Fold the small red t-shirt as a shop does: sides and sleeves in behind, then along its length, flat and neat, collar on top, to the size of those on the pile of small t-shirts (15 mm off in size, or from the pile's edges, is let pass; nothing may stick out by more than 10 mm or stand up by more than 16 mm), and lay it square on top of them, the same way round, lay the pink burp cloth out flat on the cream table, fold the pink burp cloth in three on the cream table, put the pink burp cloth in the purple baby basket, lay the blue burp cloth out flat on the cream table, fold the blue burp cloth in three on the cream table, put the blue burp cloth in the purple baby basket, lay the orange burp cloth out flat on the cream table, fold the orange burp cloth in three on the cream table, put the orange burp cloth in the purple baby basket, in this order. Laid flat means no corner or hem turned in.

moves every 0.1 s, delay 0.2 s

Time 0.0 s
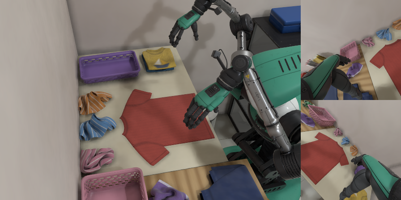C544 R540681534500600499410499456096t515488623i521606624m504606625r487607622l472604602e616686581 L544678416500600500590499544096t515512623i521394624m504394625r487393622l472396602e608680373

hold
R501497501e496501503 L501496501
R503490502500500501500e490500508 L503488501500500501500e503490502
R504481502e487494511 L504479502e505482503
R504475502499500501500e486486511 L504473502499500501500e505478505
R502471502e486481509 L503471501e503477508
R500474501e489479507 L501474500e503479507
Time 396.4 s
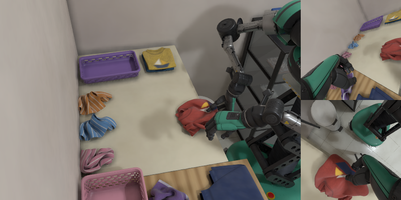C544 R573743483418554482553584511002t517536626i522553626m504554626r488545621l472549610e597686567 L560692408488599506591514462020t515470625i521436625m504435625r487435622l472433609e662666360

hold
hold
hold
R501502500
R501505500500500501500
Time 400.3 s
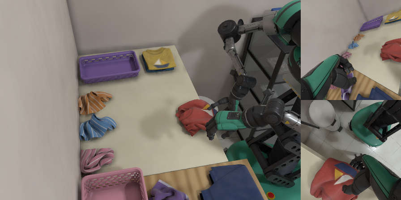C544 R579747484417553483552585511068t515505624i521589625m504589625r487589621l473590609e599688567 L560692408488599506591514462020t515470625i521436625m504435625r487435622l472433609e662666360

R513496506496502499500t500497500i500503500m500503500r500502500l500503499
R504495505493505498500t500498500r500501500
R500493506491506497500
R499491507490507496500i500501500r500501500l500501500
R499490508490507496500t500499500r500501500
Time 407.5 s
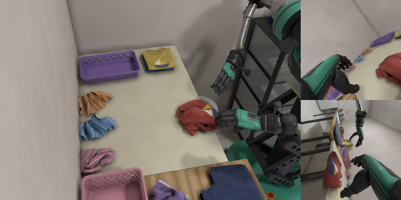C544 R580728504431562463505453412095t515492624i521602625m503602625r487602622l473599605e638661609 L574712435440578516576562479066t515493625i521413625m504413625r487412622l473411609e680679361

R499501501488508496500t500499500m500501500r500501500l500501499 L508511517502498506500t500504500i500496500m500496500r500496500l500496499
R499502501487509495500r500501500 L508511518501498506500t500504500i500496500m500496500r500496500l500495498
R498501501488508496500t500499500i500501500m500501500r500501500 L508511518501498506500t500504500i500496500m500496500r500496500l499493497
R498501501489507496500 L507511517501498506500t500504500i500496500m500496500r500496500
R499502501489507496500m500501500r500501500l499504498 L507511516501498505500t500504500i500496500m500495500r500496500l500495498
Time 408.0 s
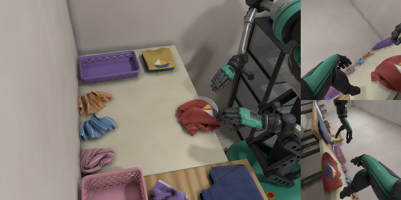C544 R579729505431560460486434426096t515490624i521603625m504603625r488604622l473600604e639667608 L578718444431571515569571484079t515500625i521406625m504407625r487406622l473407608e681692366

R500502500490508496500m500501500 L507510516501498505500t500503500
R500501500490507496500t500499500i500502499m500501500r500501500 L506510516501498505500t500504500i500497500m500496500r501496500l500494497
R499501500490507497500m500501500 L506510516501498505500
R499502500490507497500m500501500r500501500 L506510515501498504500t500503499i500497500m500497500r500496500l499496498e501515513
R499502500491506496500i500504499 L506509515501499504500
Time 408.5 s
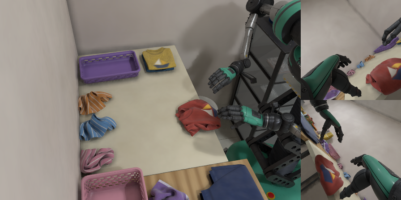C544 R579729505430557458472423443096t515490624i521602625m504604625r488605622l472603603e641674607 L581723453424563514562578487091t515506625i521400625m504400625r487400622l473401605e683703374

R499502501491506496500t500499500m500501500r500501500l500501499 L505508514501499504500t500503499i500497500m500497500r500497500l499497498
R499502501491506497500 L506509514501499504500
R499502500491506497500t500499500i500503499m500501500 L506508514501499504500t500503499i500498499m500497500r500497500l500498499
R499502500491506497500 L505508514501499504500
R500502500493505497500 L504507511501499503500
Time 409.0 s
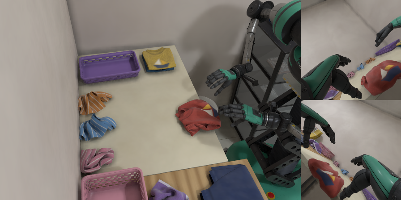C544 R578730505429555456461417461096t515488623i521604625m504605626r488606622l472602604e643681606 L584728461419557513556582490096t515510623i521396625m504396625r488395622l472399604e684711382

R500501500496503499500 L502504506l500498499
R500500500499501500500
hold
hold
hold
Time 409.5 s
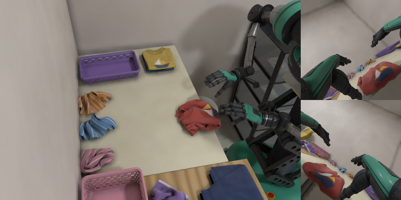C544 R577731505428553456455415472096t515488623i521606624m504606626r488607622l473601604e645685604 L586731465416553512552585492096t515512623i521399626m504394625r487393622l472396602e685714386

hold
hold
hold
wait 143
R499509501 L500509501
R499519502 L499519501
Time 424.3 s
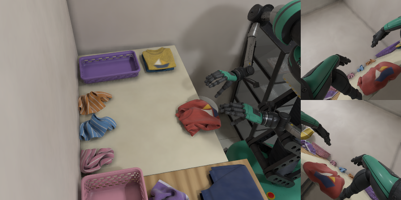C544 R577731505428553456455415472096t515488623i521606624m504606626r488607622l473601604e645685604 L586731465416553512553585492096t515512623i521396625m504394625r487393622l472395602e685714386

R498525502 L498525502
R496527501 L496527503
R492528498 L491528504
R488527494 L485527504
R483520491 L480520504
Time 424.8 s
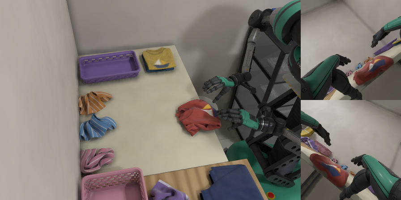C544 R576742505428553455455415472096t515488623i521606624m504606626r488607622l473601604e647691602 L584742466416553512552585492096t515512623i521396625m504394625r487393622l472395602e684716389

R481512489 L477512503
R480506489 L477505503
R481502489t500504501i500497501m500498500r500498500l499500500 L478502503t500496502i500502501m500502500r500503500l500502501
R488499493t500507502i500499500m500499500r500496500 L487499502t500493502i500501500m501500500r500505500l500503502
R497496498t500511503i500497501m500498500r500495500l500499500 L497497501t500488503i500503501m500501500r500506500l500504502e495499499
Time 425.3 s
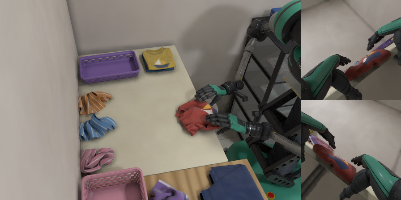C544 R567750499428553455456415472096t515488623i521606624m504606626r488607622l473601604e645702594 L573750468416553512552585492096t515512623i521396625m504394625r487393622l472396602e677720395

R502495501t500506501i500495501m500496500l500498501 L502495500t500494501i500503500m500504500r500502500l500502501
R503495501i500493501m500493500r500494500l500497501 L502495500t500496500i500505500m500507500r500506500l500503502
R502496501t500500499m500489500l500497501 L502496499i500506500m500512500r500504500l500505503
R501497501t500503499i500495500m500488500r500494500l500496502 L503497499t500496499i500505500m500512500r500507500l500506503
R502497502t500509500i500491500m500488500r500491500l499494501 L503497499t500491500i500509500m500512500r500510500l501508503
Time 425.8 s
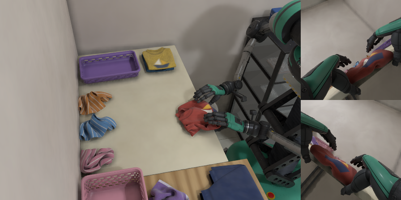C544 R565748498428553455455415472086t515498625i521598626m504599625r488599622l473594607e644702593 L571748468416553512553585492085t515502625i521403626m504400625r488402622l472400605e675720396

R503496502t500510500i500490500m500489500r500488500l499493501 L503497500t500490500i500511500m500511500r500511500l501511502
R503497502t500510500i500490500m500488500r500488500 L503497500t500489500i500510500m500512500r500511500l500510502
R503498502t500509500i500490500m500489500r500488500l500493500 L504497500t500490500i500511500m500511500r500511500l500508501
R503499501t500509500i500490500m500489500r500488500l500489500 L504499499t500491500i500511500m500511500r500512500l500510500
R503500501t500509500i500489500m500494500r500488500l500489500 L504500499t500491500i500512500m500506500r500512500l500511500
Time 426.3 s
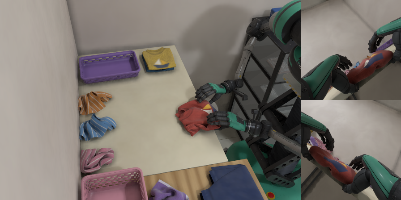C544 R566747499428553455455415472058t515509625i521585626m504580626r488583622l472584609e645701595 L573747468416553512553585492056t515489625i521416626m504420625r488416622l473415609e676720395

R504501502t500509500i500487500m500494500r500488500l500489500 L504501499t500491500i500513500m500509500r500513499l500510500
R504501502t500510500i500486500m500492500r500494500l500490500 L504502500t500490500i500512500m500507500r500507499l500511500
R503502502t500511500i500487500m500488500r500494500 L504502500t500489500i500507500m500511500r500506500l500511500
R503502502t500505499i500492499m500494499r500494500l500494500 L503502499t500495500i500507500m500506500r500505500l500505500
R503502502t500506499i500492499m500494499l500494500 L503502499t500495500i500507500m500506500l500506500
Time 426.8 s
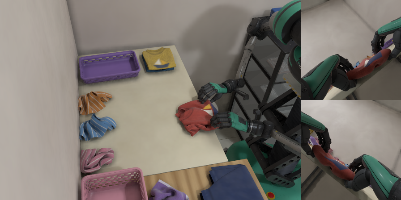C544 R568747500428553455455415472028t515523625i521565626m504567626r488567622l472567609e645700596 L575747468416553512553585492026t515475625i521436626m504433626r488433621l472432610e677720394

R503502501t500505500i500493500m500494500r500494500l500494500 L503502499t500494500i500507500m500506500r500505500l500506500
Rt500504500m500496500r500494500l500494500 L502502500i500508499r500505500
Rt500504500i500493499m500495500r500494500l500494500 Lt500493499i500508499m500506499r500505500l500506500
Rt500506500i500492499m500495500r500494500l500494500 Lt500493499i500507499m500506499r500505500l500506500
Rm500495500r500494500l501494500 Lt500492499i500507498m500506499r500505500l500506500
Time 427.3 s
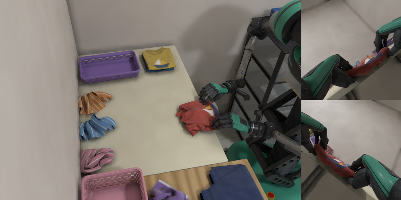C544 R569748501428553455455415472011t515531625i521555626m504558625r488558622l472558610e646700596 L576748468416553512552585492009t515467625i521445626m504443626r488441622l472442610e678719394

Rt500507499i499493498m500494499r500494500l501494500 Lt500497499i500507498m500506500r500505500l501506499
Rt500504499i499497499m500493499r500494499 Li499503499m500506499r500505500
Li499503499m500507499r500505500
Rt500506499i499496499m500498499 Lt500487497i499506498m501502498r500505500l500501500
Rt500513497i499492498m500497498r500499500 Lt501480494i499509496m501503497
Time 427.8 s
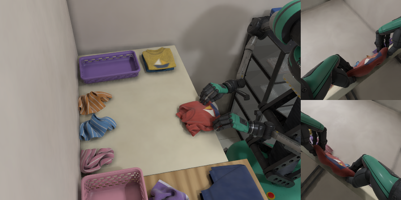C544 R569748501428553455455415472005t515532625i521553626m504552626r488549622l473549610e646700596 L576748468416553512552585492005t515468625i521447626m503449626r487449622l473450609e678719394

Rt501519494i499489496m500495497 Lt502476492i499512495m501504496
R500501500t502523492i499486495m501493496
Lm500506497
R499501500
hold
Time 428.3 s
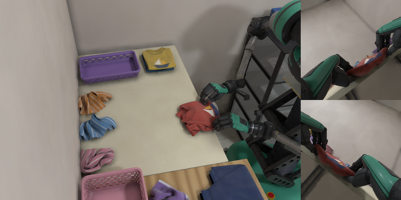C544 R569748501428553455455415472003t516534625i522553626m504552626r488547621l473549610e646700596 L576748468416553512552585492003t516465625i522446626m504448626r487453622l473451609e678719394

hold
hold
R498493499 L498492499
R496486499 L496485499
R494482499500500499500 L494481499
R493481499500500498500 L493481498501500499500
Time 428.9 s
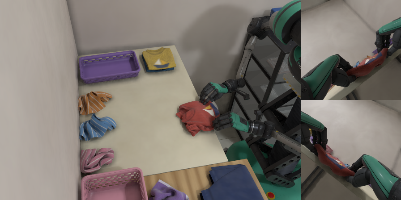C544 R569746501428553455455415472003t516534625i522552626m504552626r488547621l473549610e646700596 L576746467416553512552585492003t515465625i522446626m503448626r488453622l473451609e678719393

R491480498500501497500 L491481497501500497500
R488480498501501497500 L489480497501500496500
R486480498501500496500 L487479497501500496500
R484479497501500495500 L485479497501500496500
R482477497501500495500 L483478496501500495500
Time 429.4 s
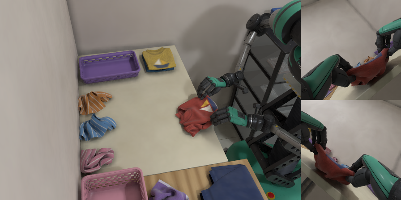C544 R564737500430557456451418471003t516534625i522552626m504552626r488547621l473549610e644696598 L571736466419557513556582493003t515465625i522446626m503448626r488453622l473451609e677718392

R482477497501500494500 L482477496501500494500
R481476497501500493500 L482476496501500494500e479493495
R481475497501500493500 L482475496501500493500e475491494
R481475497501501492500 L481475496501500491500e474489494
R481476497501501491500 L481476496502500491500e473488495
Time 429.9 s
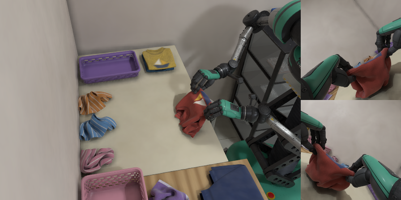C544 R555725498437565457443424469003t516534625i522552626m504552626r488547621l473549610e639691600 L562725464425564514564576495003t515465625i522446626m503448626r488453622l473451609e669716390

R481476497502500490500 L482475496502500491500
R483476497502500490500 L484476496502500491500
R486475498501500491500 L486476497501500491500
R489477498501500492500 L488477497501500491500
R490477498501500492500 L490477498502500492500
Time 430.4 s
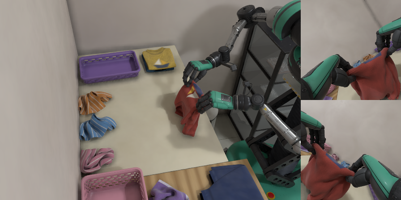C544 R545713497448575460431435467003t516534625i522552626m504552626r488547621l473549610e628684599 L553713462436575516576565498003t515465625i522446626m503448626r488453622l473451609e655710388

R491478499501500492500 L491478498502500493500
R493479499501500493500 L493478498501500494500
R494479499501500493500 L494479499501500494500
R495480499501500494500 L495480499501500494500e483486500
R496482499501500494500e490490497 L495482499501500494500
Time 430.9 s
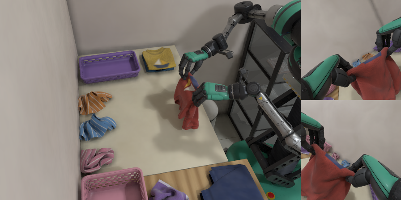C544 R541702496459583462424446465003t516534625i522552626m504552626r488547621l473549610e622677598 L548701461447583519584554499003t515465625i522447626m503448626r488453622l473451609e645703388

R498489499 L497489499
R499495499
R500499500 L501499500
hold
hold
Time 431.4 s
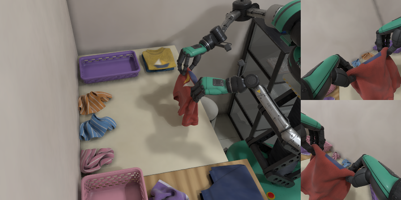C544 R539696495464586463420451465003t516534625i522552626m504552626r488547621l473549610e618674597 L547696461452586520587549500003t515465625i522447626m503448625r488453622l473451609e639699388

hold
hold
hold
hold
hold
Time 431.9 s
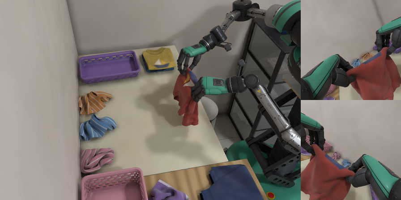C544 R539696495464586463420451465003t516534625i522552626m504552626r488547621l473549610e618674597 L547696461452586520587549500003t515465625i522447626m503448625r488453622l473451609e639699388

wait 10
R503499501501500496500 L502499500501500496500
R505499501501500492500 L505499501501500492500
R507499501501500491500 L507499501501500491500
R508499501502500490500 L508499502502500490500
R510499501502500489500 L509498502502500490500
R510499501502500489500 L510499502502500489500
